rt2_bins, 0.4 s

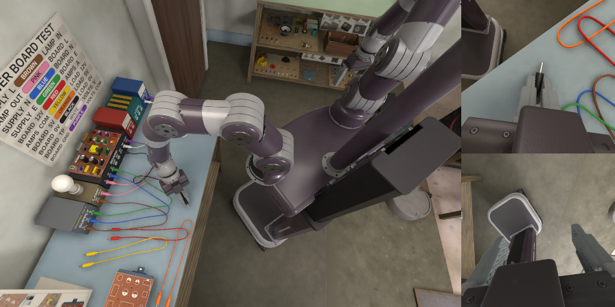R 189 -353 226, 0 0 -100, -35 -94 0, 94. L 181 460 24, -51 1 -86, 2 100 0, 11. Base. Camera -81 448 872, 35 -27 -90, -56 -83 4

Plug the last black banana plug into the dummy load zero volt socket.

0 128 128 128 128 128 128 0 144 122 158 128 128 96 255 128 128 128
